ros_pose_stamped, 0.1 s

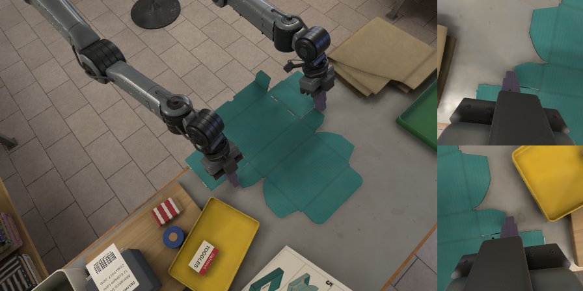R 774 -151 17, 46 -1 -89, -1 -100 0, 0. L 773 216 17, 46 1 -89, 0 -100 -1, 0. Base. Camera 929 -282 722, -35 22 -91, 65 76 -6
right_pose: {position: {x: 0.7742, y: -0.1512, z: 0.0171}, orientation: {x: 0.971, y: -0.004, z: 0.239, w: 0.003}}
right_gripper: {position: 0.0000}
left_pose: {position: {x: 0.7733, y: 0.2164, z: 0.0172}, orientation: {x: -0.971, y: 0.000, z: -0.239, w: 0.003}}
left_gripper: {position: 0.0000}
base: {forward: 0.0000, left: 0.0000, turn_left: 0.000}

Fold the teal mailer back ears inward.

right_pose: {position: {x: 0.7722, y: -0.1478, z: 0.0222}, orientation: {x: 0.972, y: -0.004, z: 0.234, w: 0.000}}
left_pose: {position: {x: 0.7714, y: 0.2129, z: 0.0222}, orientation: {x: -0.972, y: 0.002, z: -0.234, w: 0.000}}
left_gripper: {position: 0.0010}
